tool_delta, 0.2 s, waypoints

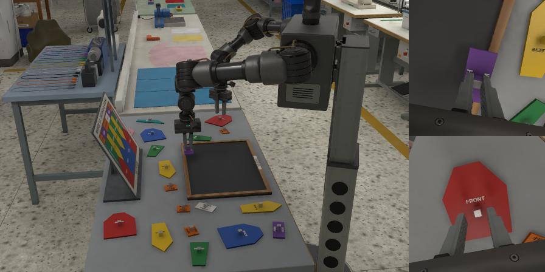R 67 905 2236, 0 100 0, 80 0 -59, 31. L -87 888 1803, 0 100 0, -99 0 -12, 12. Base. Camera 955, -1 42 91, 100 2 0

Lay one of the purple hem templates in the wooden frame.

R500500500 L471489513500500502489 B500500500
